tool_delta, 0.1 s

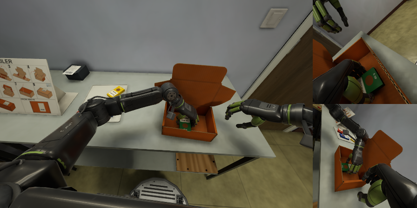R 307 379 243, -16 97 17, -67 -23 70, 32, tips 15 23 124, 21 71 126, 4 70 125, -12 71 121, -27 73 109. L 151 510 310, 0 100 -1, -99 0 16, 53, tips 15 -10 124, 21 -79 125, 4 -79 126, -13 -79 122, -28 -90 109. Base. Head 6 49. Camera 1349, 0 75 66, 100 0 0

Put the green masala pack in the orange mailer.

R500500500500500500501t499500500i500500500r500500500l500500500 L501500502500500500502t500502500i500498500m500498500r500498500l500498499 B500500500
